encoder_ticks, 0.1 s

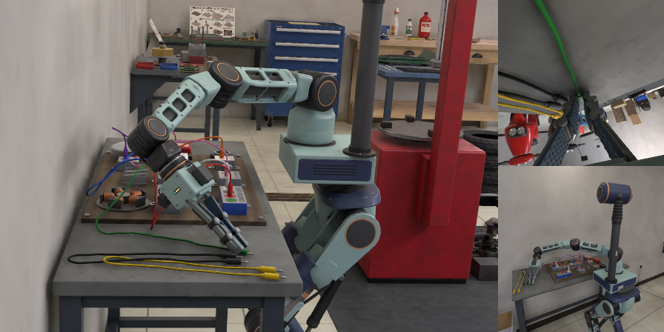R joints -34 80 54 40 -7 77 82, 293 624 23, -65 35 -68, -47 -88 -1, 11. Torso joints 306. Base. Camera 440 2002 548, -12 -96 -25, -99 11 5
1660,2963,2659,2505,1973,2922,2982,11,306,0,0,2048

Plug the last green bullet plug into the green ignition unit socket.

1671,2950,2691,2526,1934,2919,3008,0,306,0,0,2048
